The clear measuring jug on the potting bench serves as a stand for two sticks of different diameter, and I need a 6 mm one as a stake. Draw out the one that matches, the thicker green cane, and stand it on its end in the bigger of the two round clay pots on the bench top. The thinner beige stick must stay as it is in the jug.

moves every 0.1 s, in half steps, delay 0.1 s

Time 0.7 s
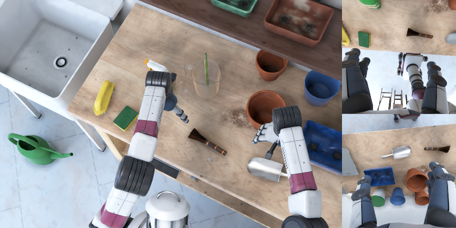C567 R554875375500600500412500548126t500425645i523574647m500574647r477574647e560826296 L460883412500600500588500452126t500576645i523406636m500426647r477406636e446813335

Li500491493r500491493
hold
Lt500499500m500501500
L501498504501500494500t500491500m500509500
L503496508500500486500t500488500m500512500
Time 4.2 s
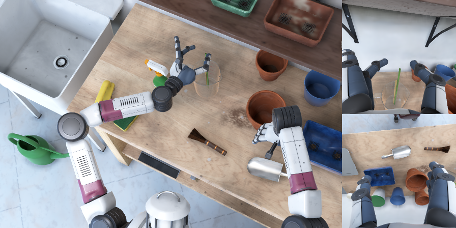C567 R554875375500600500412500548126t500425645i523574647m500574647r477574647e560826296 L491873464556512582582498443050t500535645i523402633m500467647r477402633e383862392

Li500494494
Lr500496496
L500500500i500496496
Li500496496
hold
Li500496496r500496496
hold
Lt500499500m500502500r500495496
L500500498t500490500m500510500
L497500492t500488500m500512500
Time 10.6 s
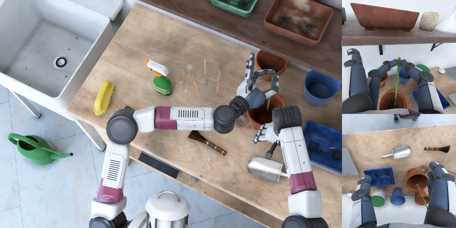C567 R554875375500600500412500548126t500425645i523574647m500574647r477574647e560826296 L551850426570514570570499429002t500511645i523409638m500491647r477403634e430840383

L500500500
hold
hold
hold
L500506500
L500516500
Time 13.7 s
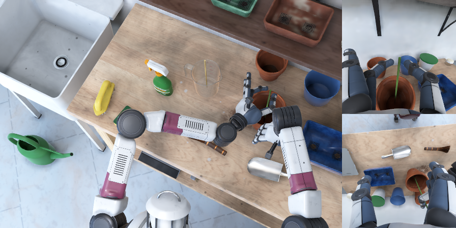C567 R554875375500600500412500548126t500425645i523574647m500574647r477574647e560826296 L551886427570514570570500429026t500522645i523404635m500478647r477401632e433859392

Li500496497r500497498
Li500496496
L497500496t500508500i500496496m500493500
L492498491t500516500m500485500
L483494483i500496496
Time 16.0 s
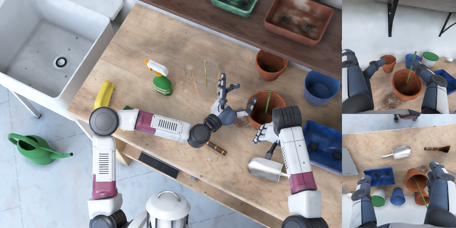C567 R554875375500600500412500548126t500425645i523574647m500574647r477574647e560826296 L529881425570514570570500429060t500540645i523402633m500462647r477397629e412854393

hold
hold
Li500496496
hold
hold
hold
Li500496496
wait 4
Li500496496
hold
hold
hold
Li500496497
hold
hold
Li500496496
hold
Li500496497
Li500498498
Li500496496
Li500498498
done
